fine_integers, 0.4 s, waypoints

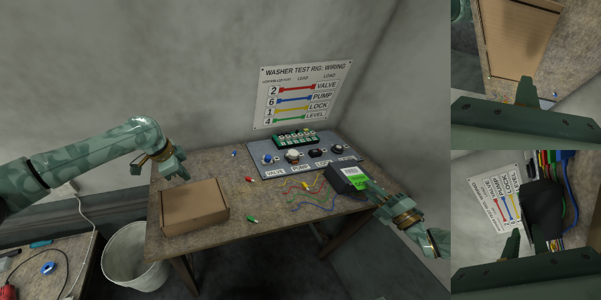R 398 -603 76, 99 15 1, 1 2 -100, 24. L 525 16 157, 3 -37 -93, 100 7 0, 0. Base. Head -13 42. Camera 130 -19 614, 72 -17 -67, -23 -97 0
39828,-60347,7629,-12556,11053,-10897,2400,52482,1593,15684,19435,20749,-3670,0,0,0,0,-2324,7394

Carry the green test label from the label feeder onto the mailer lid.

39757,-60339,7570,-12637,11042,-10939,270,52463,1563,15702,19435,20740,-3669,44,2,11,-1,-2301,7396
